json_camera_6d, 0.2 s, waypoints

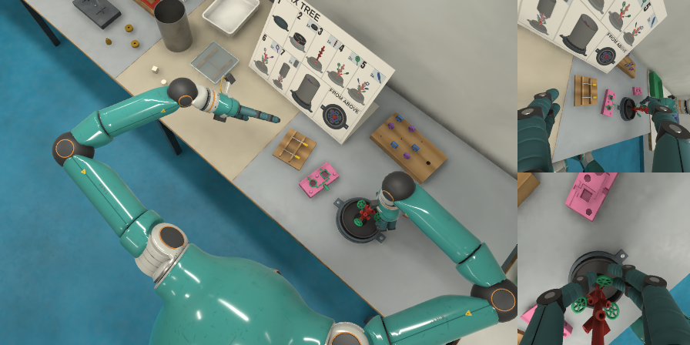R 344 121 1165, 11 38 92, 8 92 -39, 17, tips 0 -18 146, 12 14 146, -12 19 147. L 0 -155 1148, 79 17 59, 56 21 -80, 126, tips 0 73 146, 12 -71 147, -12 -72 147. Base. Camera 1236, -1 -32 -95
{"right": {"position": [0.344, 0.121, 1.165], "rotation": [0.991, -0.112, -0.071, 0.076, 0.919, -0.387], "gripper": 0.017, "thumb": [0.000, -0.018, 0.146], "index": [0.012, 0.014, 0.146], "middle": [-0.012, 0.019, 0.147]}, "left": {"position": [0.000, -0.155, 1.148], "rotation": [0.260, -0.963, -0.073, 0.558, 0.212, -0.802], "gripper": 0.126, "thumb": [0.000, 0.073, 0.146], "index": [0.012, -0.071, 0.147], "middle": [-0.012, -0.072, 0.147]}, "base": [0.000, 0.000, 0.000]}

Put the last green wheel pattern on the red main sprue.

{"right": {"position": [0.340, 0.121, 1.170], "rotation": [0.989, -0.137, -0.063, 0.102, 0.917, -0.386], "gripper": 0.003, "thumb": [0.000, -0.013, 0.144], "index": [0.012, 0.014, 0.146], "middle": [-0.012, 0.012, 0.145]}, "left": {"position": [0.000, -0.155, 1.148], "rotation": [0.260, -0.963, -0.076, 0.558, 0.214, -0.801], "gripper": 0.126, "thumb": [0.000, 0.073, 0.146], "index": [0.012, -0.071, 0.147], "middle": [-0.012, -0.072, 0.147]}, "base": [0.000, 0.000, 0.000]}
